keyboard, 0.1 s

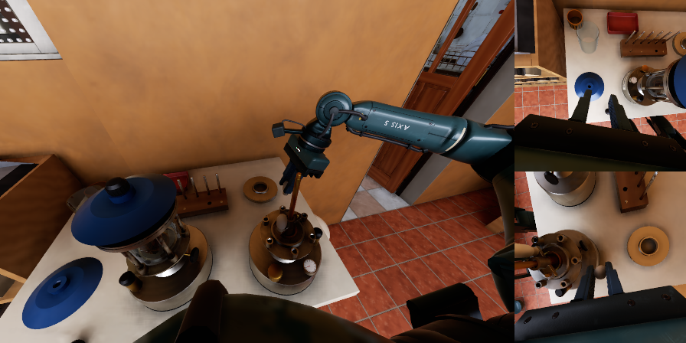R 77 317 322, -35 93 -9, -27 -1 96, 20. L -436 197 110, 2 91 42, 100 -1 -3, 32. Base. Camera 486, 0 64 77, 100 0 0

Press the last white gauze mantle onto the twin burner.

R> d8 r10 s16 q4 x19
